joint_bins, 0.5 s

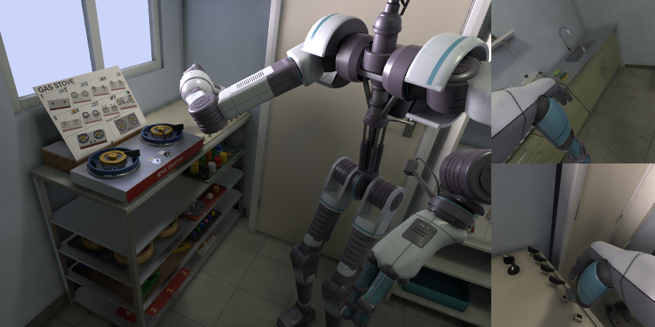R joints 68 19 99 95 -102 -82 101, 69 -828 126, -21 -24 -95, -87 49 7, 19, tips 21 38 153, 30 78 155, 6 78 154. L joints 69 92 -64 131 61 -58 48, 520 422 292, 0 0 -100, -100 0 0, 119, tips 22 14 152, 30 -130 154, 6 -130 154. Torso joints 552. Base. Camera 956 575 755, -53 -68 -50, -81 58 7

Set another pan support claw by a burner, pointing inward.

112 142 145 116 139 141 137 41 128 128 128 128 128 128 128 128 128 128 128 128 128 128 128 128 255 128 128 128 128 128 128 128 128 128 128 128 128 128
